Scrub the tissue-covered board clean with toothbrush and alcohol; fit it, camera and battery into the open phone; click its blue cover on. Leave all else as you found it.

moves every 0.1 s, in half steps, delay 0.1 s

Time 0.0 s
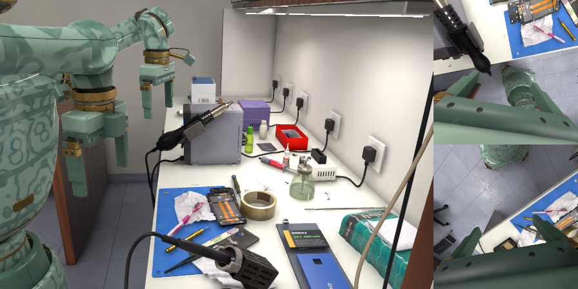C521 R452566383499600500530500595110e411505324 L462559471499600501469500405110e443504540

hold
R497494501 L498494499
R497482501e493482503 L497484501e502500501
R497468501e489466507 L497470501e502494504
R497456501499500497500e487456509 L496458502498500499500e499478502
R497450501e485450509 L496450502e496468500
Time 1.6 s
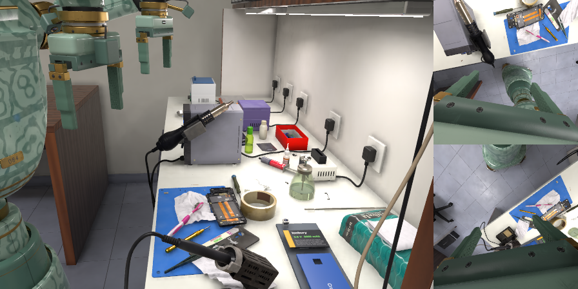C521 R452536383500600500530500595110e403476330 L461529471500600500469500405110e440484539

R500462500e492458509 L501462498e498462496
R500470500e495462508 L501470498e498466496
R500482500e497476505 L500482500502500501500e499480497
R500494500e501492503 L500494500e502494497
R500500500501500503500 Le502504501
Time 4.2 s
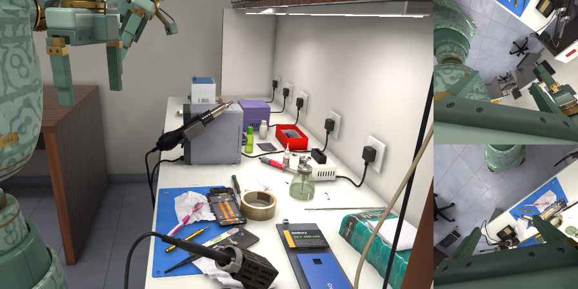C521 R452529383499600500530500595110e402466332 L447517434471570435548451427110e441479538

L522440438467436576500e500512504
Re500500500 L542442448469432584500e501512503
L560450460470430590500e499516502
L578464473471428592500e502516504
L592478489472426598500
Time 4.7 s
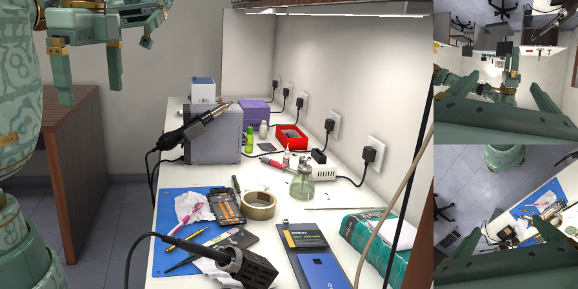C521 R452529383499600500530500595110e402466332 L455503418487528405599496485110e441482539

L595494503474426606500
L584506513473430615500
L568516516471436621500
L556530523471438621500e504498498
Re500502500 L544546528472438617500e503494495
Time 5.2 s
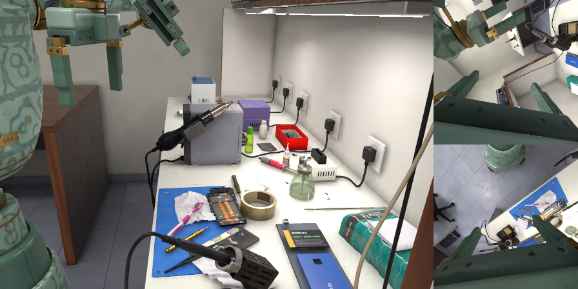C521 R452529383499600500530500595110e402466332 L478501418532515406546584529110e442484539

L534558533474438613500e505494496
Re498498499 L523568538476436610500e504496493
L507576545480434603500e505496496
Re500500500 L494580548485432596500e504496493
Re500500500 L483580550489432590500e504496493
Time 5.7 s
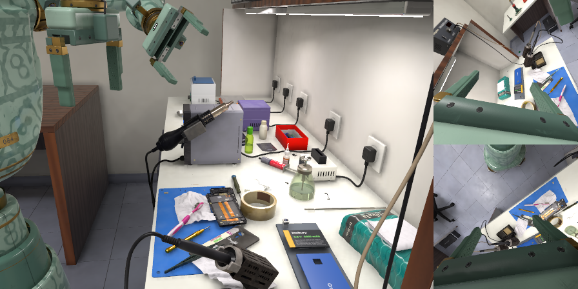C521 R452529383499600500530500595110e402466332 L486516427553539425446584505110e443483537

Re500500500 L470578552493432583500e504496493
L457572553497434576500
L450564554501436569500
L446556553506438563500
L441548553510442556500e506500494
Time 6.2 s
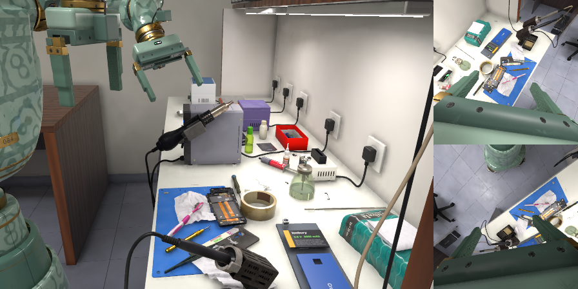C521 R452529383499600500530500595110e402466332 L477539442544578456417516446110e443482536

L439538549512446548500e506502494
Re500500500 L441530546514450542500e504498493
L443524542514456537500e504496493
L448518538515460533500e503498495
Re500500500 L453512534516466527500e503498495
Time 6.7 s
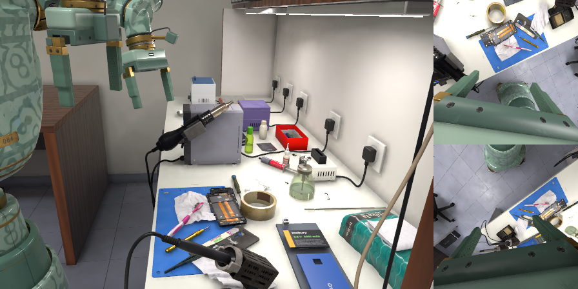C521 R452529383499600500530500595110e402466332 L461549455520596482452494413110e444482535

L460508529515472521500e505500496
L466504524513476517500
L471502520510480514500
L477500514508486510500
L485500509506492506500e502502497
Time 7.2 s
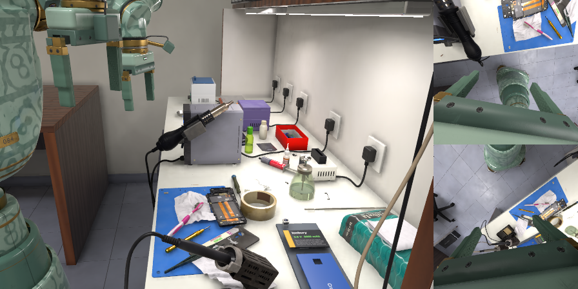C521 R452529383499600500530500595110e402466332 L451551463503600497477498403110e444481534

L492500505502496504500
hold
hold
hold
hold
B502499503
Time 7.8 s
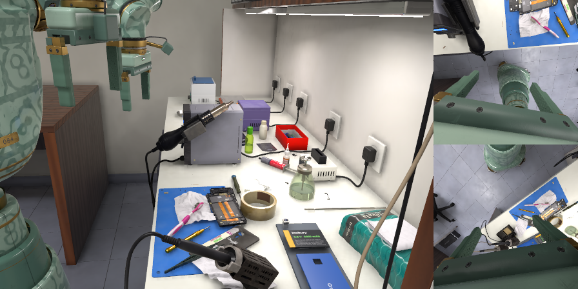C521 R452529383499600500530500595110e402466332 L449552464500600500481500402110e444482534

B506498507
B510496510
B513494514
B515493518
B518492521
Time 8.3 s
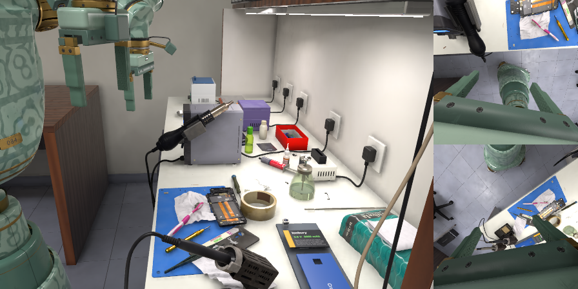C521 R457529383499600500527500596110e408466331 L452552464500600500484500401110e445482534

B521491524
B523491526
R501500498 B525490528
B526490529
B526489530
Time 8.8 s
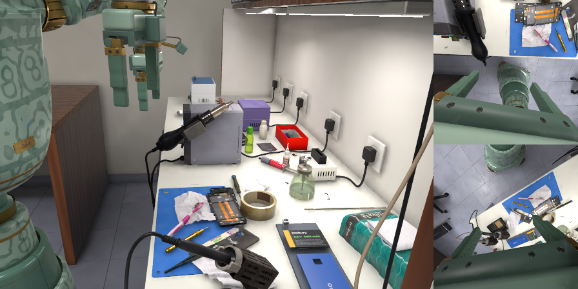C521 R471529386499600500518500598110e428466329 L458552466500600500494500400110e445482535

B526489530
B526489530
B526490529
B524490527
B522491525
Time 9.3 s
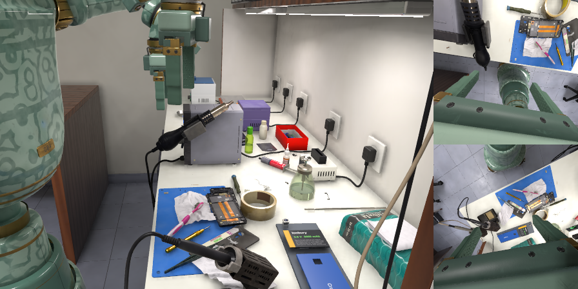C521 R488529390499600500507500600110e451466329 L467551468500600500505500400110e446482536

L497498501 B520492523
B518493520
B515493517
B511495513
B508497509
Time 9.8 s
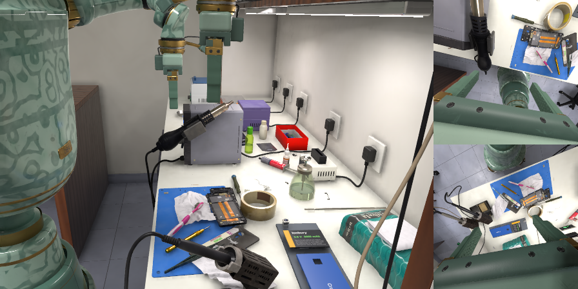C521 R501529395499600500498500600110e469466331 L473552471500600500513500401110e446482536

B505498505
hold
hold
hold
hold
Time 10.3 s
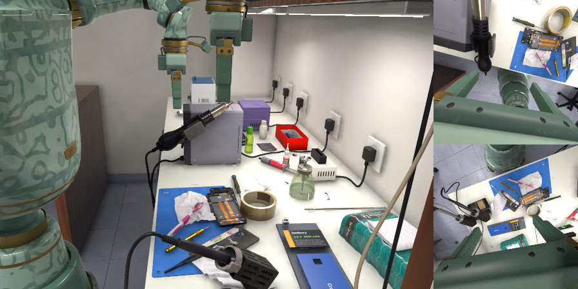C521 R503529396499600500497500600110e473466331 L474551472500600500515500401110e446482536

hold
hold
hold
R492518505500504500460 L500528493500500500460
R486542508500514500460 L501560484500500500460
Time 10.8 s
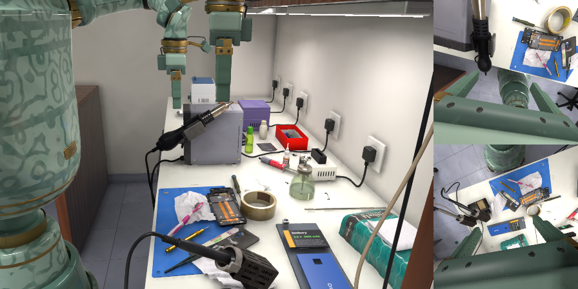C521 R503529396499600500497500600110e473466331 L474552472500600500515500401110e446482536

R479562511500538500460 L503592473500500500460
R475576513500562500466 L504612467500500500469
R472582515500572500500 L504622467
R472584515501574498500 L503620469
R472584515501576498500 L501600472
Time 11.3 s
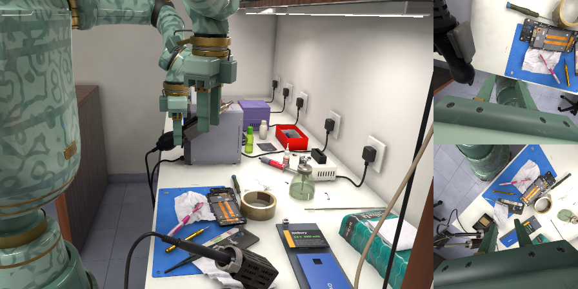C521 R497548400499600500543501590036e476476332 L475580464499600500515501401044e456495529

R470584514500576500500 L501572479
R469584516500576500500 L500538488
R469584516501576498500 L499512497
R472582515501576498500
R472582515501576498500
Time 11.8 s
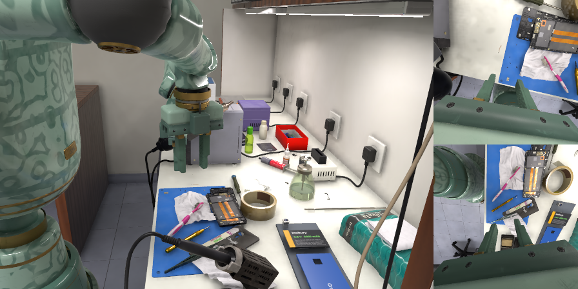C521 R489572404499600500592501540036e479493335 L476593461500600500515500401044e461506523

R472584515501576498500e496582514
R472584515501576498500
R472582515501576498500
R472578515501570498500
R476566511500548500500
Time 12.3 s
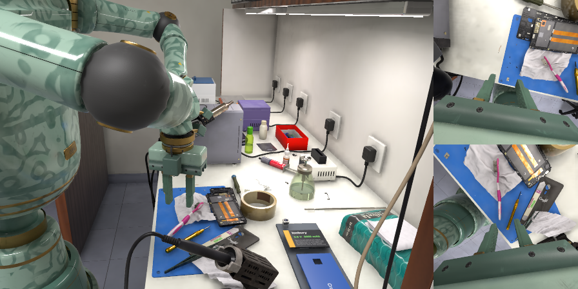C521 R481594408500600500595500470036e478514339 L476593461500600500515500401044e460506523

R481548507500522500500
R490526505501508498500
hold
hold
hold
hold
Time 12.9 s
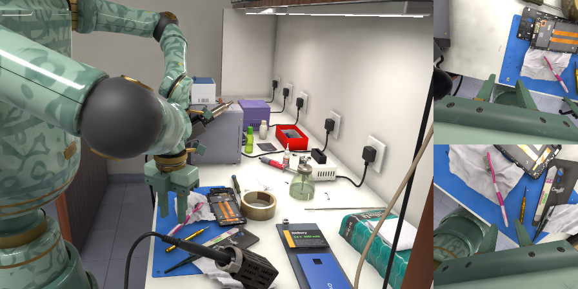C521 R478603410500600500589500454036e475523342 L476593461500600500515500401044e460506523

R501516503
R502532504
R500534504
R501528503
R499524502
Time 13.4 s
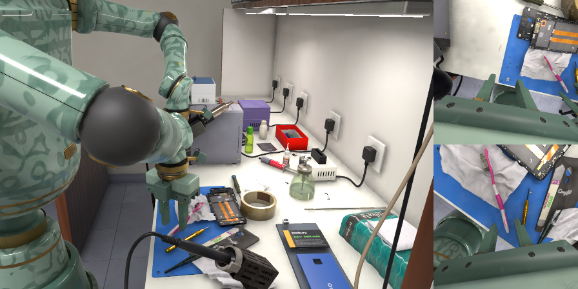C521 R478609411500600500589500454036e474526343 L476593461500600500515500401044e460506523

R500518500
R498510499
R498502499
hold
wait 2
R500500500500500500464
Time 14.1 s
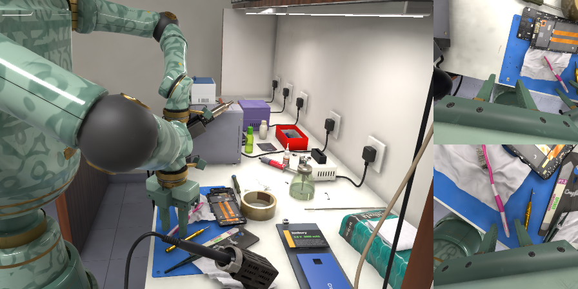C521 R478613411500600500589500454036e473529344 L476593461500600500515500401044e460506523

hold
hold
hold
hold
hold
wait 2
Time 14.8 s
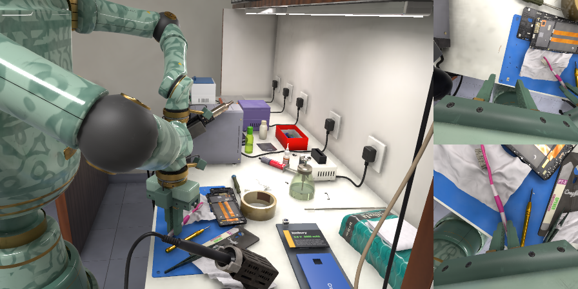C521 R478613411500600500589500454007e473529344 L476593461500600500515500401044e460506523

R498496499
R498486499
R501474498
R509468496499494497500
R520468491501484491500
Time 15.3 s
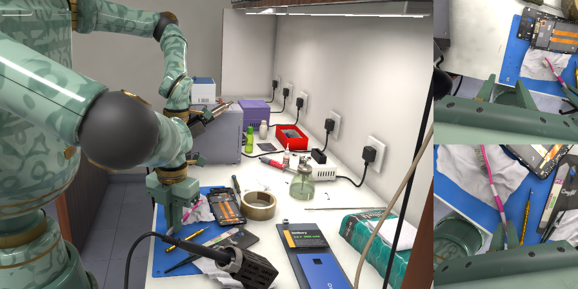C521 R478610411500600500589500454007e474527343 L476593461500600500515500401044e460506523

R533464481503464483500
R546456475505446473500
R552454474506438468500
R554456475506438468500 L499500494
R554456475506438468500 L503506469500498500500
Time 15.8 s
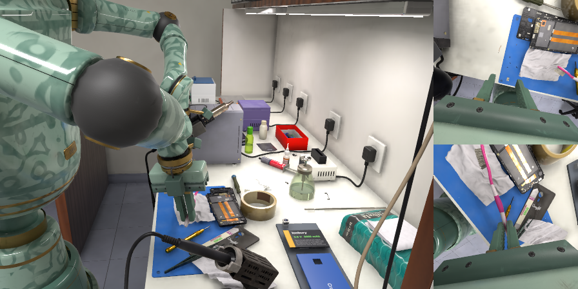C521 R488599406518598508598483490007e476516335 L476593461500600500515500401044e460506523

R554456475507436467500 L506512438500496500500
R552456474507436467500 L508520408500492500500
R551456475506436468500 L509526392501488498500
R551456475506438468500 L507532405499490497500
R548458476507442469500 L504532429498494499500
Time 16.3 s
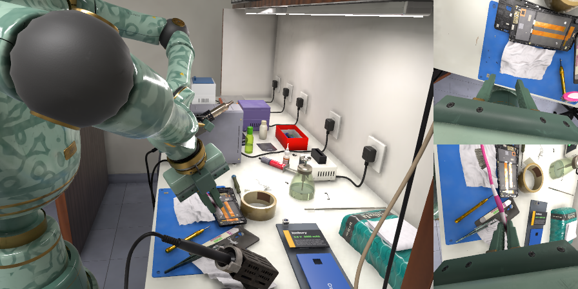C521 R503588399536588531577453543007e473506319 L478598443500600501521501402044e470512506

R538466481505458477500 L502518463498496499500
R528474485503476488500 L500506488
R516484493500490496500
hold
L499498502
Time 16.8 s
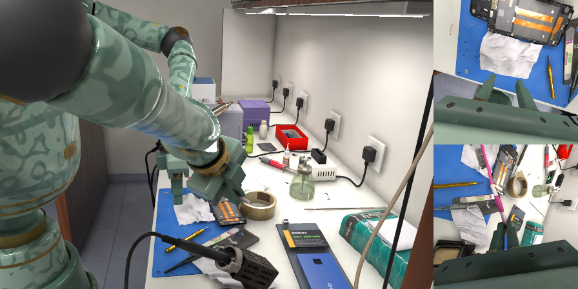C521 R512580394538580547550440562007e469499311 L478602433500600500524500403044e472516497

R498500499
hold
hold
hold
R497500501
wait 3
L498516503
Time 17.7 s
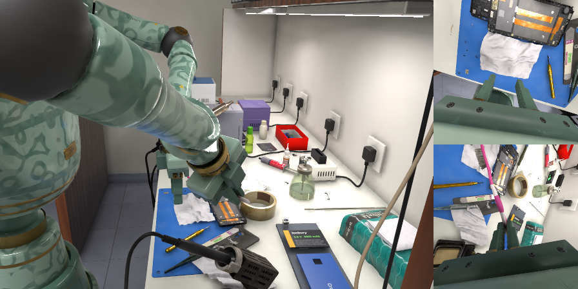C521 R512580395538580547550440562007e469499311 L478602433500600500524500403044e472516497

L496532507
L495536508
L496530507
L498524503
L500518500
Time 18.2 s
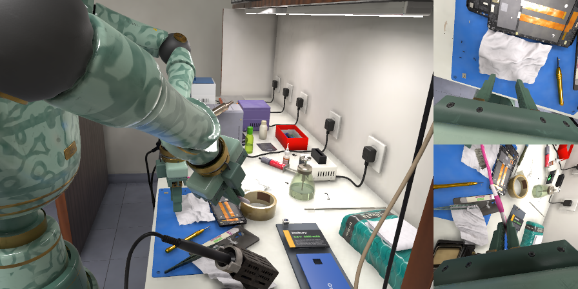C521 R512580395538580547550440562007e469499311 L478609435500600500524500403044e470520497

L498510499
hold
hold
hold
hold
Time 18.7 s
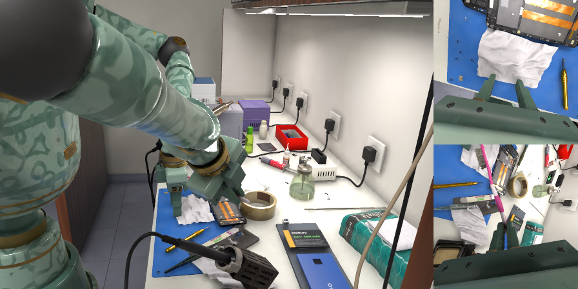C521 R512580395538580547550440562007e469499311 L478612435500600500524500403044e470522497

L500498500500500500490
L500498500500500500490
L500500500500500500490
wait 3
L498498499500500500490
L498498499500500500490
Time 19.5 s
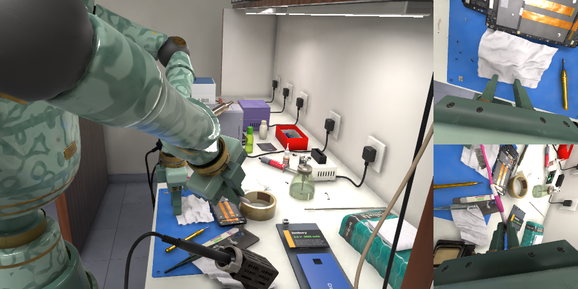C521 R512580395538580547550440562007e469499311 L478612435500600500524500403034e470522497

L500498500500500500490
L499500502500500500490
L499500502500500500493
L500500500500500500493
L500498500500500500495
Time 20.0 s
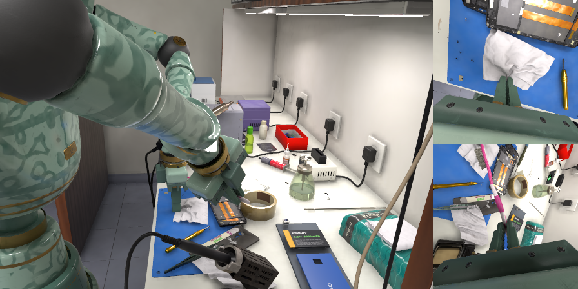C521 R512580395538580547550440562007e469499311 L478612435500600500524500403003e470522497

hold
L502488501
L509460501
L518436502
L526426504
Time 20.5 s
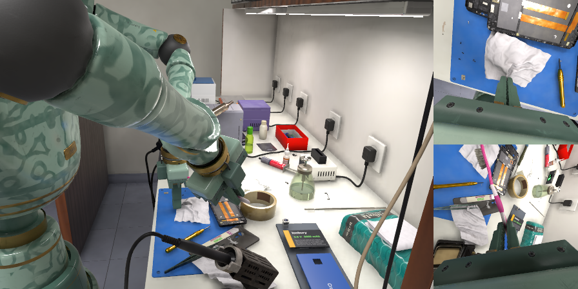C521 R512580395538580547550440562007e469499311 L479608435500600500524500403002e471520497

L535426505
L548426506
L555428511
L552432516
L533448530503500502500
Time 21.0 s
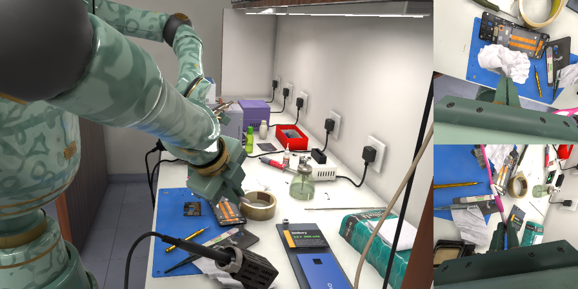C521 R512580394538580547550440562007e469499311 L490588437500600500524500403002e473506501

L502474558514500504500
L473498580525500506500
L454510592529500506500
L447520596529500506500
L449528593529500506500
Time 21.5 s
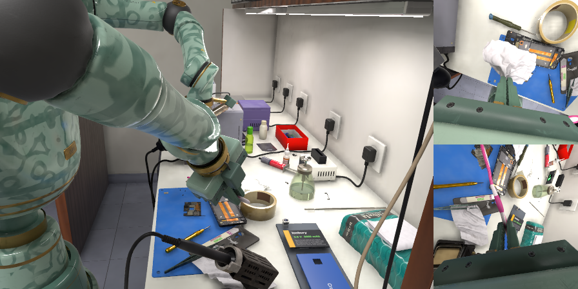C521 R512580395538580547550440562007e469499311 L490582450497599512524512404002e471498507

L455538580527500505500
L465552560521500504500
L472566541516500505500
L478576531514500504500
L483568523511502502500
